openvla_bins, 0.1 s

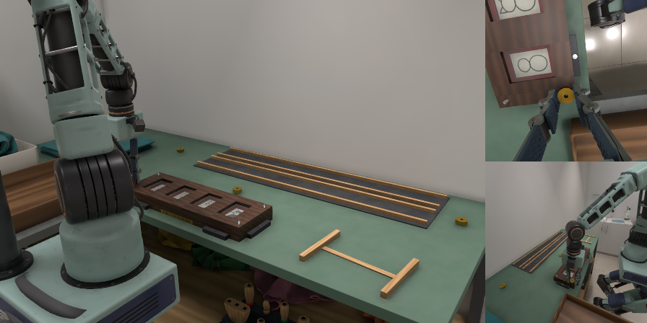R -306 47 1201, 3 94 35, -51 32 -80, 25. Base. Camera 512, -3 -94 -35

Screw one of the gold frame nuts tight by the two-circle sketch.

128 128 128 128 128 128 81 128 128 128
